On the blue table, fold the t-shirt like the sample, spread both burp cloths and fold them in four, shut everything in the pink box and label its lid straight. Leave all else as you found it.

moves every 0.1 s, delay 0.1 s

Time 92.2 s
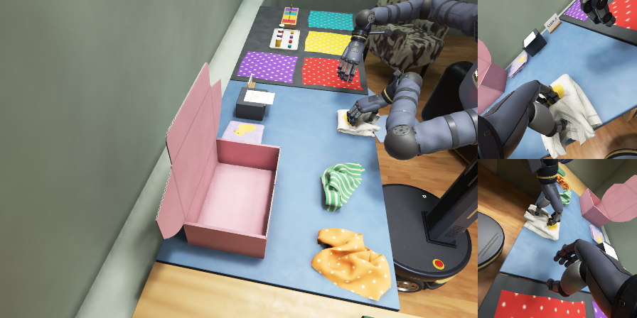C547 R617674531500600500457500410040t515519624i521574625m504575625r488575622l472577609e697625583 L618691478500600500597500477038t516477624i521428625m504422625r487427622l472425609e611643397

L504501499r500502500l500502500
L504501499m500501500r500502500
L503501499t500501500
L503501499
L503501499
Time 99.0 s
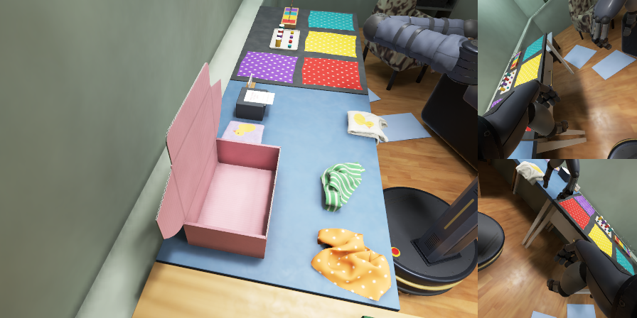C547 R753674568500600500400500496040t515519624i521574625m504575625r488575622l472577609e835624522 L699665534500600499512499401042t515482625i521424625m504425625r487424621l472422609e620615512

L499500500 B499500480
B499500489
R498500500 L498500500500499500500 B498500496
B490500500
B478500501
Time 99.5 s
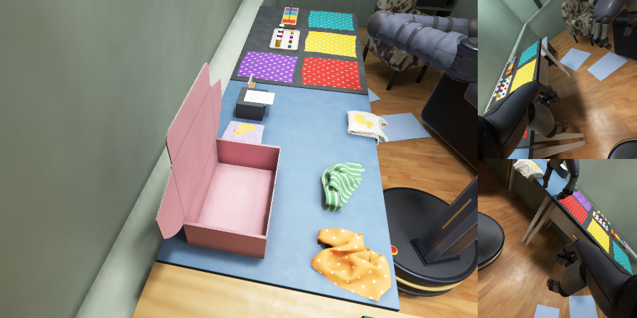C547 R760674565500600500400500502040t515519624i521574625m504575625r488575622l472577609e841625514 L704665535500600499508499400042t515482625i521424625m504425625r487424621l472422609e625615518

B466500500
B455500499
B446500499
B440500499
B437500500
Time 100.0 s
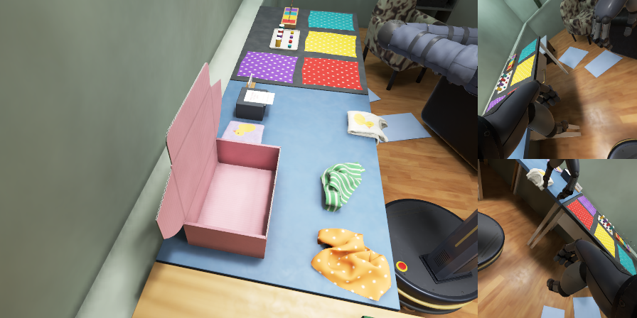C547 R763674543500600500400500501040t515519624i521574625m504575625r488575622l472577609e844625495 L708665512500600499508499400042t515482625i521424625m504425625r487424621l472422609e628615499

B437500500
B439500500
B444500500
B452500500
B462500500
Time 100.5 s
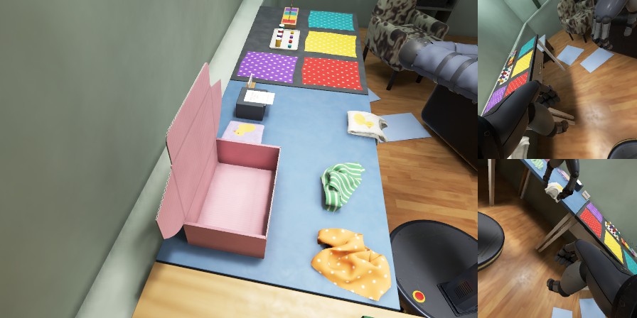C547 R770674510500600501400500501040t515519624i521574625m504575625r488575622l472577609e850625462 L714664479500600500508500400042t515482625i521424625m504425625r487424621l472422609e635615466

B473500500
B486500500
B496500503
B500500510
B500500519
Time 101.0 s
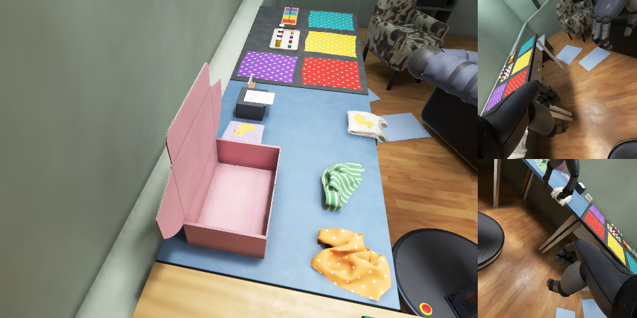C547 R771674501500600501400500501040t515519624i521574625m504575625r488575622l472577609e852625450 L716664470500600500508500400042t515482625i521424625m504425625r487424621l472422609e637615454

B499500527
L499499498 B499500535
R499499499 B498500542
R499500501 B497500549
L499500500 B497500556
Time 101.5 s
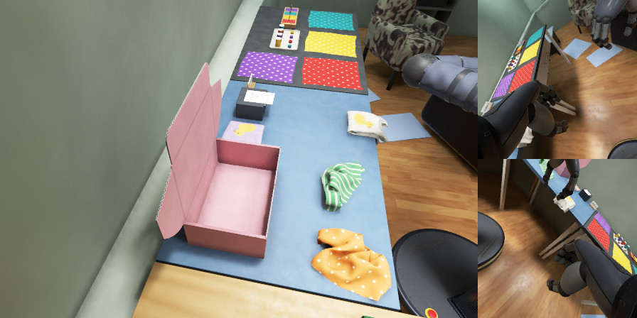C547 R755674504500600500401500489040t515519624i521574625m504575625r488575622l472577609e844625461 L704664466500600499520499402042t515482625i521424625m504425625r487424621l472422609e629615442

R499499499 B497500562
B497500568
R499500500500499500500 B497500572
B496500576
B496500579
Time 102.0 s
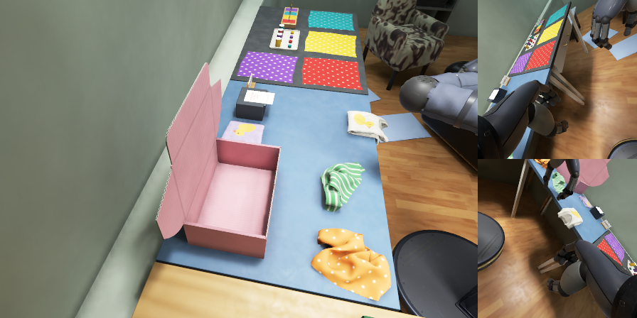C547 R722674504500600500407500463040t515519624i521574625m504575625r488575622l472577609e820625484 L682664454501600500544499410042t515482625i521424625m504425625r487424621l472422609e616615413

L500500499 B496500581
B496500582
B496500582
B496500582
R500500499 B496500581
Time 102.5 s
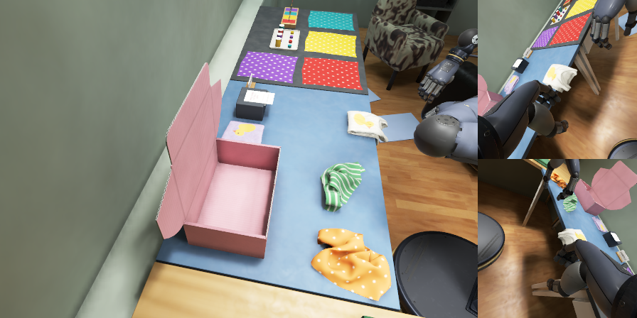C547 R685674492500600500422500437040t515519624i521574625m504575625r488575622l472577609e784625502 L661665433501600500569499428042t515482625i521424625m504425625r487424621l472422609e611615374

B496500579
B496500575
B496500571
B496500566
B497500560
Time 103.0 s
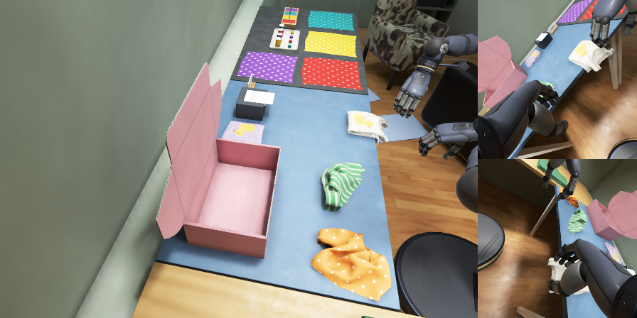C547 R654674471500600500443500418040t515519624i521574625m504575625r488575622l472577609e746625509 L649665407501600500587499450042t515482625i521424625m504425625r487424621l472422609e617615336

B498500553
R500500501 B498500547
B498500540
R501499501 B498500531
B498500523
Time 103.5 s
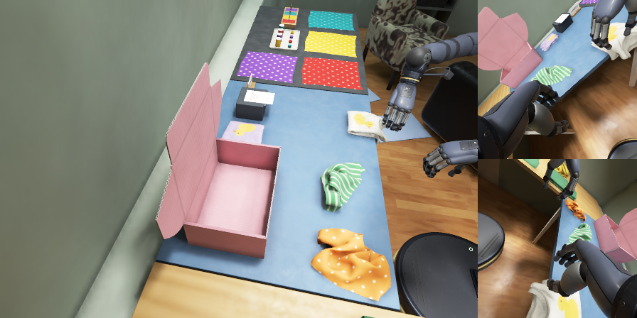C547 R638674453500600500459500409040t515519624i521574625m504575625r488575622l472577609e720625507 L645665390501600500594499467042t515482625i521424625m504425625r487424621l472422609e627615313

R501500501500501500500 L501500501 B499500515
R501500501 L501500502
hold
hold
hold
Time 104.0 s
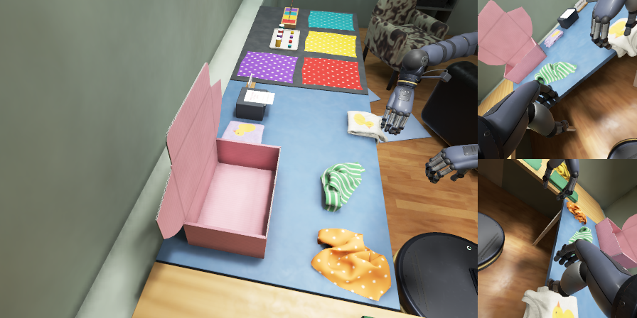C547 R636674450500600500462500408040t515519624i521574625m504575625r488575622l472577609e714625506 L644665387501600500596499471042t515482625i521424625m504425625r487424621l472422609e631615308

hold
hold
hold
Re499507498
Re501514497
Re501518496
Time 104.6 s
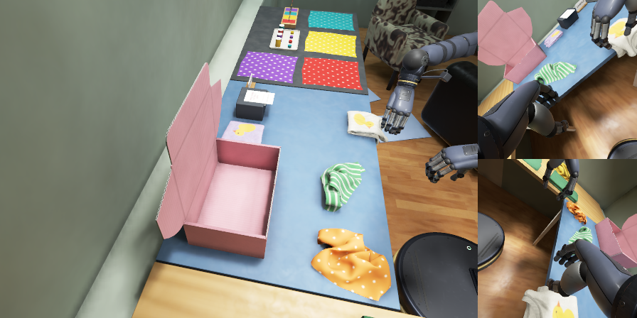C547 R636674450500600500462500408040t515519624i521574625m504575625r488575622l472577609e714626506 L644665387501600500596499470042t515482625i521424625m504425625r487424621l472422609e630615308

Re500519495
Re500520494
Re500521493
Re499522491
Re499523490
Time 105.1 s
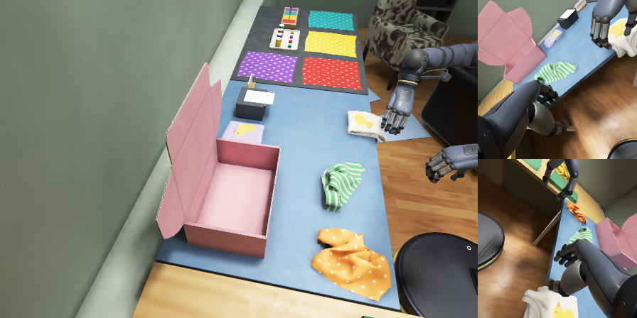C547 R636674450500600500462500408040t515519624i521574625m504575625r488575622l472577609e714636503 L644665387501600500596499470042t515482625i521424625m504425625r487424621l472422609e630615308

Re498523489
R503500501499502501500t500493500i500507500m500507500r500507500l500507500e505519492
R508500502495507503500t500484500i500516500m500515500r500514500l500515499e521508501
R513500503493511505500t500478500i500521500m500520500r500518500l500519496
R515500505492513506500t500484500m500515500r500516499
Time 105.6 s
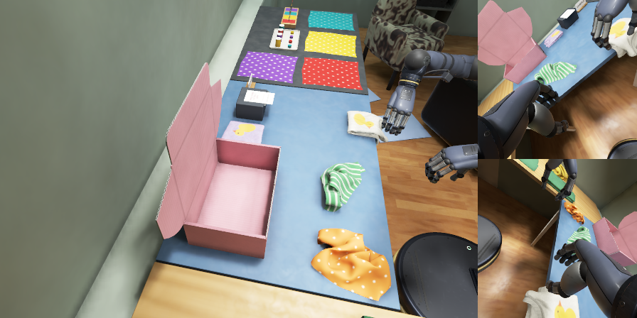C547 R637674450498600497457496410054t515512624i521582625m504582625r488582622l472585610e718646500 L644665387501600500596499470042t515482625i521424625m504425625r487424621l472422609e630615308

R514500505492513506500
R513501504492512506500i500502500m500503500
R512501505492512506500
R513500506491512506500
R513500505492512506500
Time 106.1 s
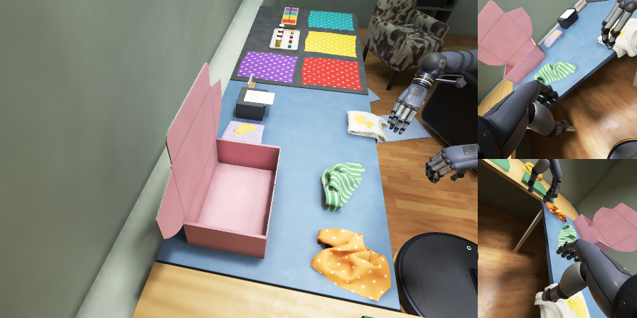C547 R644674452484597484439478424086t515496624i521597625m504597626r488598621l473595607e739638505 L644665387501600500596499470042t515482625i521424625m504425625r487424621l472422609e630615308

R511501505492512506500
R510502504493511506500
R511503505494510508500
R513503507495511509500
R514505509495511510500
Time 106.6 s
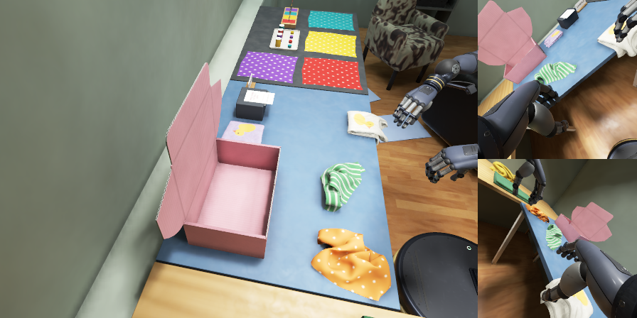C547 R649674455467591475429459443086t515496624i521597625m504597626r488598621l473595607e757633503 L644665387501600500596499470042t515482625i521424625m504425625r487424621l472422609e630615308

R513506509495511511500
R513507508496511511500
R513508508496511510500
R512509509495511510500
R511510509495511510500
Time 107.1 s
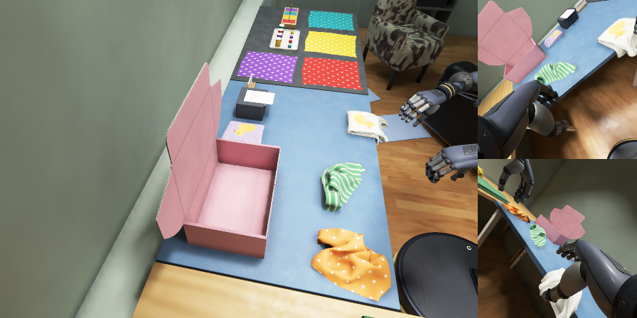C547 R656677460445580477429440463086t515496624i521597625m504597626r488598621l473595607e777651484 L644665387501600500596499470042t515482625i521424625m504425625r487424621l472422609e630615308

R510510508496510510500
R509511508496510511500
R508511507495511511500
R506511506495511511500
R504511505496510511500e493522449
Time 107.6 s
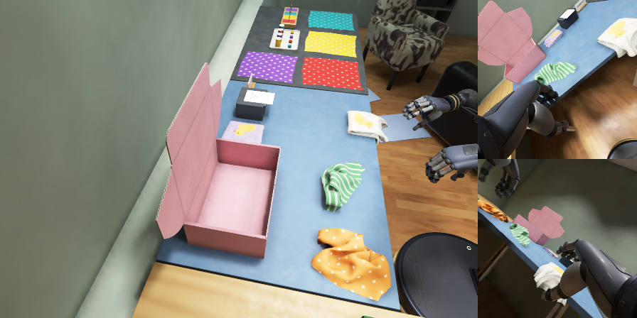C547 R661682465426565484437424483086t515496624i521597625m504597626r488598621l473595607e785669453 L645665387501600500596499470042t515482625i521424625m504425625r487424621l472422609e630615308

R503512505497510511500e490517455
R502513505499510512500e486515458
R501514505500509513500
R499515504501509513500
R498515503501509513500e475512468
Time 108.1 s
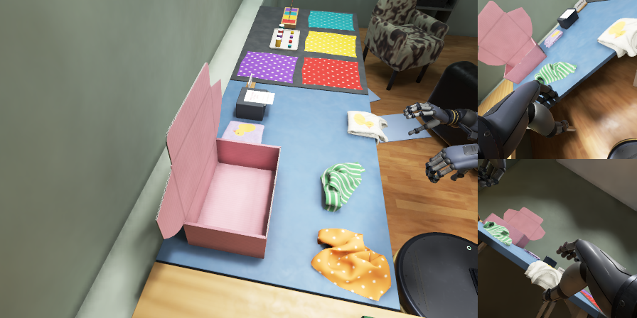C547 R662688468411546496454411497086t515496624i521597625m504597626r488598621l473595607e778679427 L645665387501600500596499470042t515482625i521424625m504425625r487424621l472422609e630615308

R497516503500509513500e478509478
R496517503500509513500e477509484
R495518504500509512500e475509487
R494516503500508511500e478507492
R496509501500505506500e488504497
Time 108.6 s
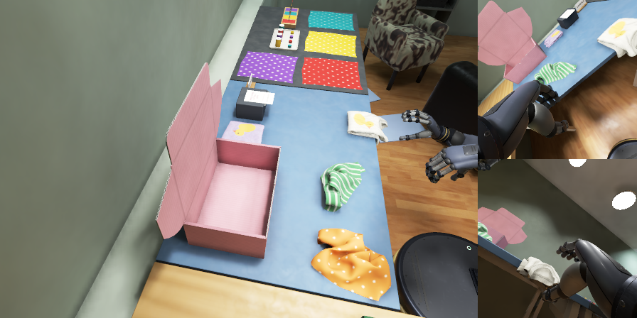C547 R660696471403523513477403502086t515496624i521597625m504597626r488598621l473595607e764685414 L645665387501600500596499470042t515482625i521424625m504425625r487424621l472422609e630615308

hold
hold
hold
R500500500
hold
